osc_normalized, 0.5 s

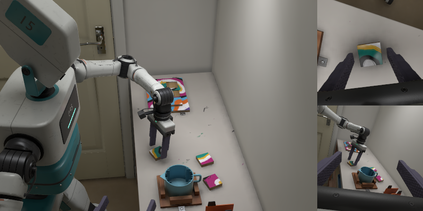R 372 -305 309, 21 97 -7, 96 -19 21, 128. L 412 193 32, -9 -6 -99, -58 81 0, 76. Base. Camera 514 -994 1192, -6 78 -62, 100 7 -1

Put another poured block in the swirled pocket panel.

[0.000, 0.000, 0.000, 0.000, 0.000, 0.000, -1.00, -0.001, 0.001, -0.064, 0.000, 0.000, 0.000, 0.02, 0.000, 0.000, 0.000]
